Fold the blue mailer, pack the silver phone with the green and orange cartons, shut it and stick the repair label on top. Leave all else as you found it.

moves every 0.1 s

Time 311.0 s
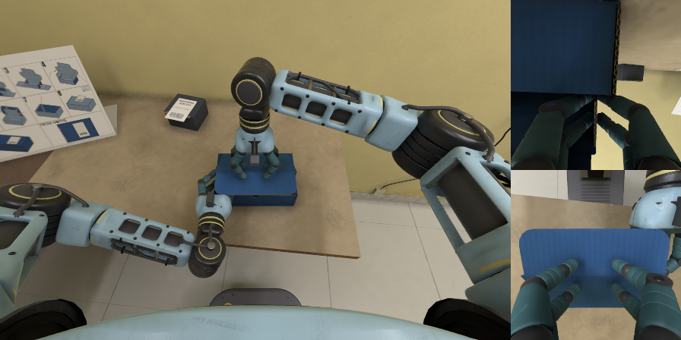C556 R498610323500599486400500499040t519472631i519528631m481528631r481472631e569563302 L473626327497523597400504496000t518507631i519492631m481491631r481508631e404585283 E500556

Lt500508500i500493500m500493500r500508500
Lt500509500i500492500m500492500r500509500
Lt501509500i500495500m500495500r500506500
hold
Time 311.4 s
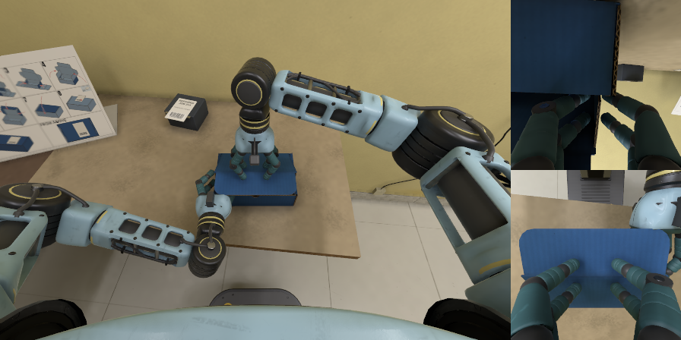C556 R498610323500599486400500499040t519472631i519528631m481528631r481472631e569563302 L473626327497524597400504496015t518516631i519485631m481484631r481515631e404585283 E500556

hold
Lt500499500
L501498497t500497500
L502498493499501500500
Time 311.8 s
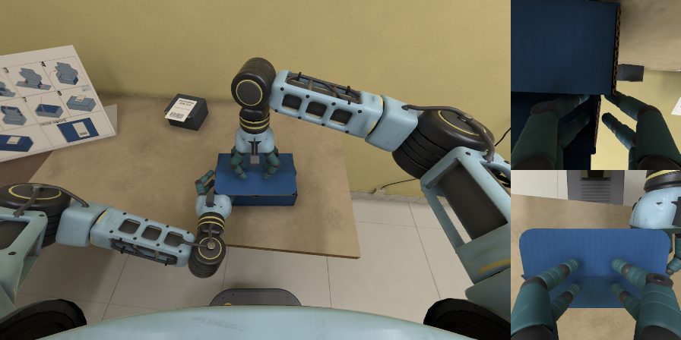C556 R498610323500599486400500499040t519472631i519528631m481528631r481472631e569563302 L473626326497524597400504496017t519517631i519484631m481484631r481516631e404585283 E500556

L503496486e501500501
Rt499501500 L502495479e500504498
L502493473e498511491
L501492467e495518481
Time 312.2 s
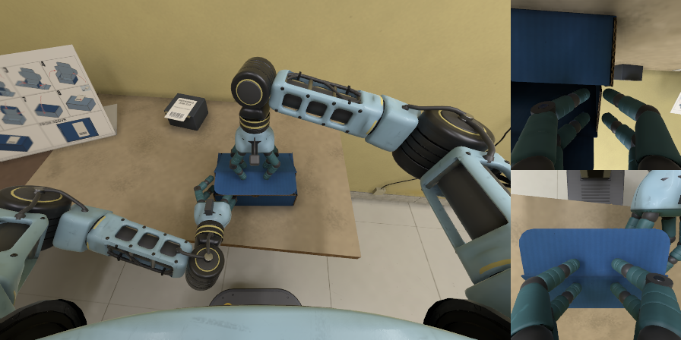C556 R498610323500599486400500499040t518472631i519528631m481528631r481472631e569563302 L473624319498525597400504497016t519516631i519484631m481484631r481516631e404586282 E500556

L495493471495499503500t500512500i500488500m500487500r500512500e490514479
L484496481487498510500m500484500
L475499492479497516500m500484499
Rt500501500 L470501497473497520500i500495500m500489499r500505500
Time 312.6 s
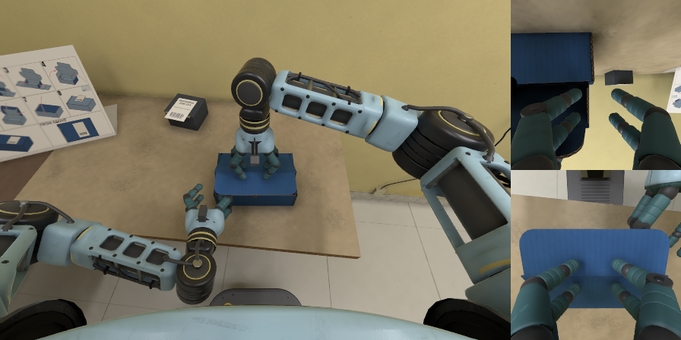C556 R498610323500599486400500499040t518472631i519528631m481528631r481472631e569563302 L468623314493539592400492495038t519528631i519474631m481469631r481527631e399588277 E500556

L469500500471497521500
L468500502470497521500
R501505496501500500500 L466496511470498517500m500500501
R502510491503500500500 L463492523470500510500m500502500
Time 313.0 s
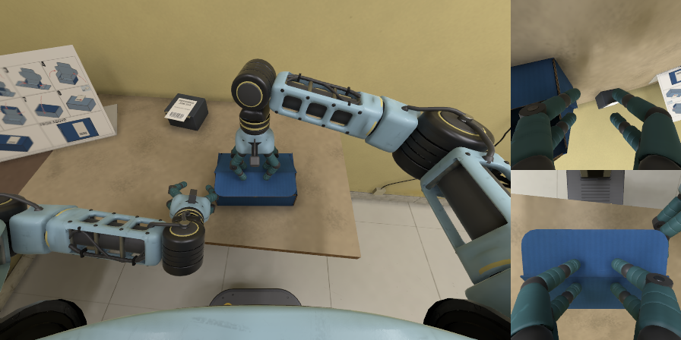C556 R498611323500599486400500499039t518473631i519528631m481528631r481472631e569563302 L457624315479564574405469500039t519528631i519472631m481465631r481528631e394581276 E500556

R502516487505501500500t501500500 L461486536470502502500m500506500
R502521485506501500500 L461481546470504495500m500506500
R501522485506500500500 L473483554471502489500t500513500i500486500m500492500r500513500
R501521487505500500500t500499500 L492492563472498483500t500515500i500485500m500488500r500515500e505480516
